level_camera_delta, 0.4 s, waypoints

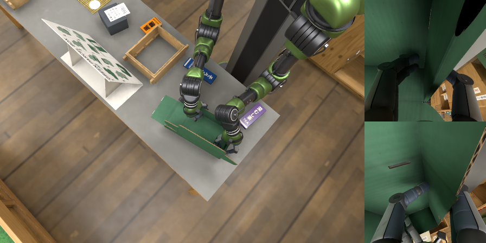R 149 1147 377, 46 89 3, 50 -29 81, 0, tips 0 1 140, 12 12 145, -12 16 147. L 248 1143 204, -17 93 -32, 86 -2 -52, 27, tips 0 24 145, 12 -20 146, -12 -20 146. Base. Camera 1167, 5 96 28, 100 -5 0

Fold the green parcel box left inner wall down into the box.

R500500500500500500500t500510495i500481490m500487495 L500491500500500500502t500499500i500498501m500497501 B500500500
